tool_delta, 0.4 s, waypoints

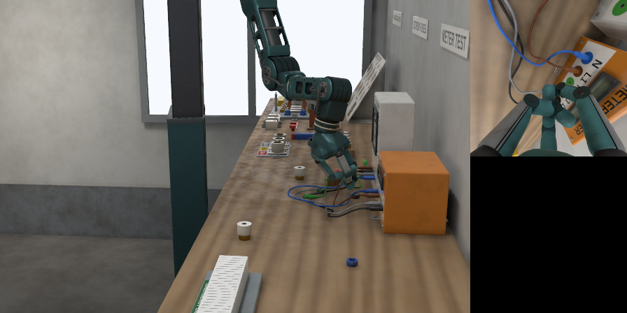R 273 468 1464, 43 89 -13, 86 -45 -24, 14, tips 0 29 105, 3 2 145, 11 -6 132. Base. Camera 1398, 0 25 97, 100 2 0

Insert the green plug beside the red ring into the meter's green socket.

R497471483494474543501t500500501i490494492m498501503 B500500500
